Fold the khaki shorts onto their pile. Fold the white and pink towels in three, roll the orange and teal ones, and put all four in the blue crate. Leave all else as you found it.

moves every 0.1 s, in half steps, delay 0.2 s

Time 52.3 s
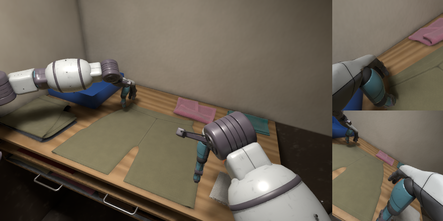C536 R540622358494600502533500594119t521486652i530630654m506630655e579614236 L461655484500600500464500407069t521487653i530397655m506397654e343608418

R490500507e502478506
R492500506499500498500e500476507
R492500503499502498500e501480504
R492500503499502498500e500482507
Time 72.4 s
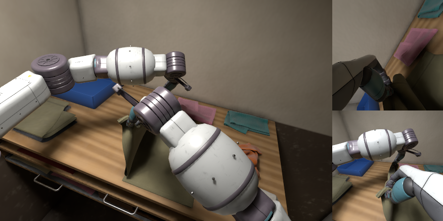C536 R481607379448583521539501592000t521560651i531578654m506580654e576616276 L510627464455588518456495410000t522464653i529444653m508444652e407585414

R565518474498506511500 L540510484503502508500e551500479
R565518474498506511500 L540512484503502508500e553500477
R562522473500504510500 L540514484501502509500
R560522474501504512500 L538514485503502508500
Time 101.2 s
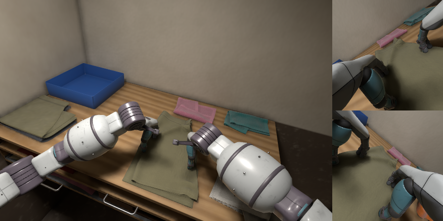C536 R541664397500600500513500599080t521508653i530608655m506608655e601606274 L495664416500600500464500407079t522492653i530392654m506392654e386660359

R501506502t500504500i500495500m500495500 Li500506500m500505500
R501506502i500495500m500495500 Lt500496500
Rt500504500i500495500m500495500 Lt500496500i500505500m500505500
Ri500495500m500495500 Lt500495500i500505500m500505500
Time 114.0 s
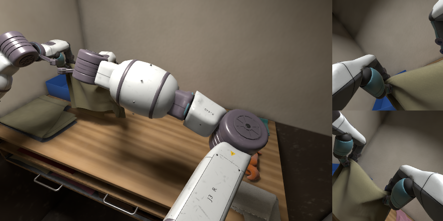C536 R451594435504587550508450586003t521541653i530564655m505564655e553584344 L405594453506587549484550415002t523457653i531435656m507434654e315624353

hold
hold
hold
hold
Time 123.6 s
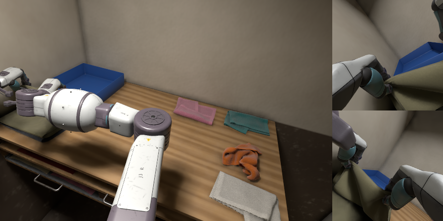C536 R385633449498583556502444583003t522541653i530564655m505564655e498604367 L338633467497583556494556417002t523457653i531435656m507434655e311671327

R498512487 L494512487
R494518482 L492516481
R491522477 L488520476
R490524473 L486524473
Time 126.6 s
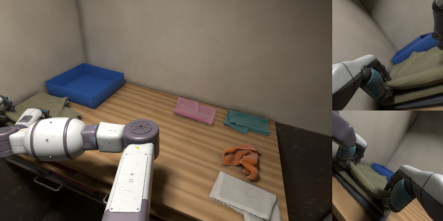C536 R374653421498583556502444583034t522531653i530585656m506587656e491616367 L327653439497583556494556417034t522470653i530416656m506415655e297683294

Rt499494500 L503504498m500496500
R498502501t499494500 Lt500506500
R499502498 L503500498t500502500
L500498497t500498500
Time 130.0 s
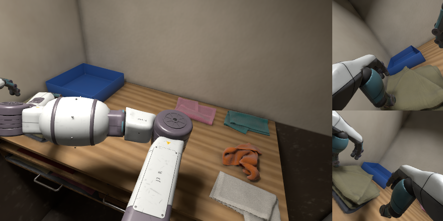C536 R400626407498589545504455589065t521515653i530601655m506600654e515603364 L347627426501589545487544411066t521485653i530399655m506399654e294668310

R554496489496502498500e548496481 L535498490497506500500
R533498494 L521500495
R513502498
hold
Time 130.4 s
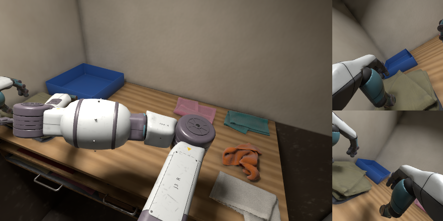C536 R415624404499590543505457590065t521515653i530601655m506600654e529602359 L357625423504590542483543411066t521485653i530399655m506399654e297667315

R500500500 L500500500
hold
hold
hold
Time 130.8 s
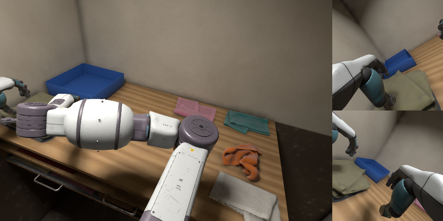C536 R417625403499590543505457590065t521515653i530601655m506600654e531602358 L358625423504591542483542411066t521485653i530399655m506399654e297667315

R500496500e498514501 L498496501
R500486500e491542501 L498484501e496484501
R500472500e484556499 L500470500e493466497
R500458500e479548495 L502456499e494452495
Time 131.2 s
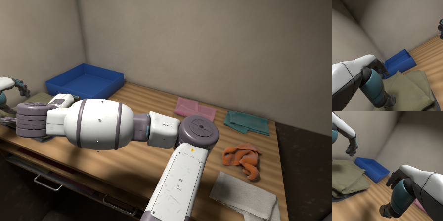C536 R417624403499590543505457590065t521515653i530601655m506600654e531603358 L358625423505591542482542411066t521485653i530399655m506399654e298667316

R499448498503500500500e475536493 L500448497e495446496
R499440498e471528494 L499438498502500499500e496440501
R500446500e474514491 L500444500e496446498
R498450501e477502492 L500448500e498448497
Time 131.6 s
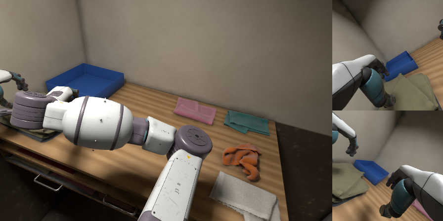C536 R417617403499590543505458590065t521515653i530601655m506600654e527613358 L358617423505590542483542411066t521485653i530399655m506399654e296658315

R500454500e480496489 L500452500e499450496
R500454500e482492488 L499452498e498450494
R499456498e482490486 L499456498e499452491
R499458498502500499500e484488484 L500458500e499452488
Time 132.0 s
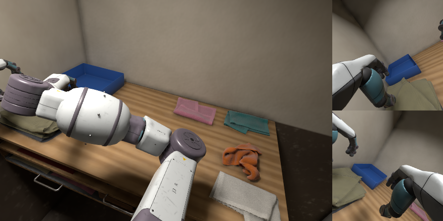C536 R417604403499590543506457590065t521515653i530601655m506600654e522614356 L358604423505590543483543412066t521485653i530399655m506399654e296646315

R500456500e485488482 L500456500e500450490
R500456500e481492479 L502456499e500450490
R500458500e477496477 L502458499e501450487
R500464500e475502471 L500462500e501452484
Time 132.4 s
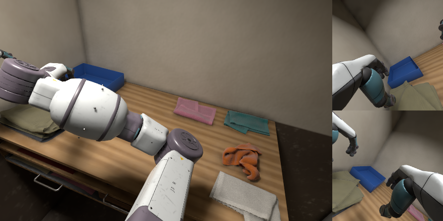C536 R417594403499590544505456590065t521515653i530601655m506600654e519611352 L358594423505590543483543411066t521485653i530399655m506399654e296636314

R498474501500500500500e476506466 L498474501e502456479
Re473518462 L500490503498500501500e501466477
R500504503497500500500e475534471 L500506503
R501510502e481530487
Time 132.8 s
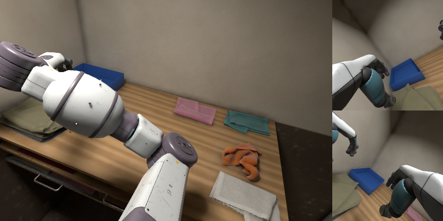C536 R417586403499590543505457590065t521515653i530601655m506600654e514611347 L358586423505590543483543411066t521485653i530399655m506399654e296625311

hold
hold
hold
L500498497 B500500499
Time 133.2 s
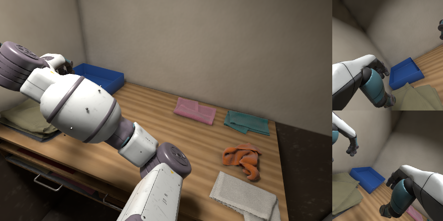C536 R417588403499591542505458591065t521515653i530601655m506600654e510617343 L358588423505591542482542411066t521485653i530399655m506399654e296624308

B504500490
B510501474
B517501457
B522501443
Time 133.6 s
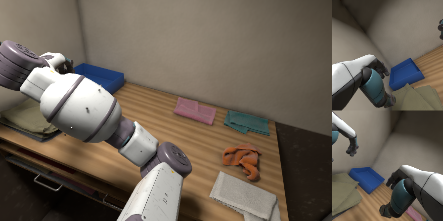C536 R419587403499591542506458590065t521515653i530601655m506600654e511616343 L359587424505590543482543411066t521485653i530399655m506399654e297624310

B525501435
B525501433
B523501439
L498494494500500500500 B519501449
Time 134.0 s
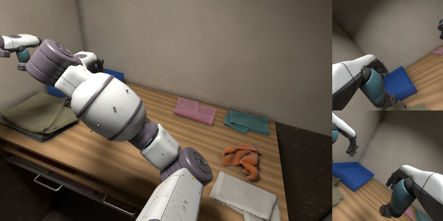C536 R446588412506591542520458589065t521515653i530601655m506600654e527616337 L390588441512591541468542415066t521485653i530399655m506399654e311624338

B513501464
B506500483
hold
hold
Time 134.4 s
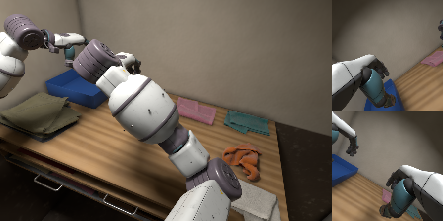C536 R474588416512591540533458585065t521515653i530601655m506600654e543616329 L424588453517591538456542421066t521485653i530399655m506399654e329623363

hold
hold
hold
hold
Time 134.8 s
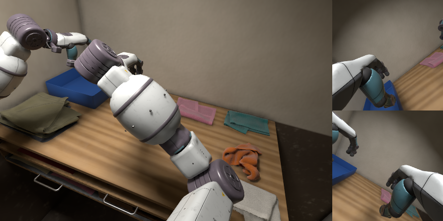C536 R474587415512591541533458584065t521515653i530601655m506600654e543616329 L424587453518591539455542421066t521485653i530399655m506399654e330623364

hold
hold
hold
hold
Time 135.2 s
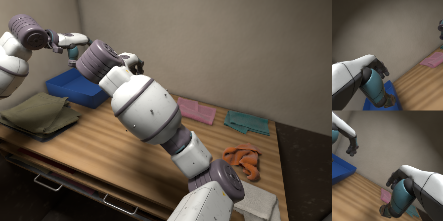C536 R475587416512591540534458584065t521515653i530601655m506600654e544616329 L425587453518591538455542421066t521485653i530399655m506399654e330624364

R510504497t500503500i500497500m500497500
R521510492t500507500i500494500m500494500
R538518485t500510500i500491500m500491500
R554522476499502498500t500506500i500494500m500498500
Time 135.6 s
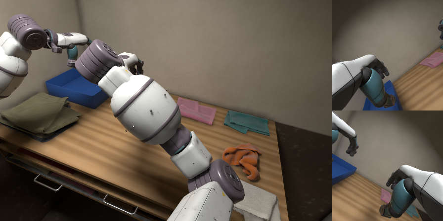C536 R475587415512591540533458584065t521515653i530600655m506600654e544616329 L425587453518591538455542421066t521485653i530399655m506399654e330624364

R570530468497502500500t500508499i500495499m500498499e554518445
R578534465497504500500t500499500i500499500m500499500e561520434
R581536462497504500500t500501500i500496500m500495500e560522428
R579538463497504500500t500502501e556522426
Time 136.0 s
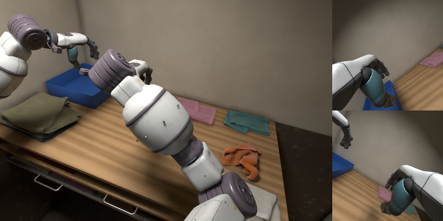C536 R484591412513591540534458584050t521523653i530593655m506594654e552620320 L425587453518591538455542421066t521485653i530399655m506399654e330624364

R578536462497506500500t500501500i500499500m499500500e553518426
R577536460497508500500t501515498i500491499m500496499e550516425
R576534458496508501500t500501500i500499500m500499500e547512425
R574536460496508501500t500505499i500496499m500498499e545510424
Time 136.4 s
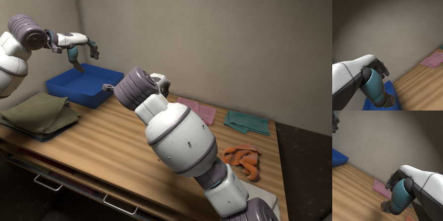C536 R503600403515591538537460584043t521526653i530589654m506590654e565625305 L425587453518591538455542421066t521485653i530399655m506399654e330624364

R574534460498510501500t499494501i500504501m500500501e542508424
R573536458498510501500e539506421
R570536458496510501500e535504421
R570534458496510501500t500499500i500501500e533498422
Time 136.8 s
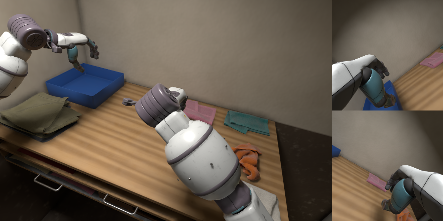C536 R519607394516592535542461582035t522531652i530585654m506588654e574627289 L425587453518591538455542421066t521485653i530399655m506399654e330624364

R570536458496512501500e531496422
R570536458497512500500e531496422
R568532457497512500500e527492424
R566536455496512501500e525490424
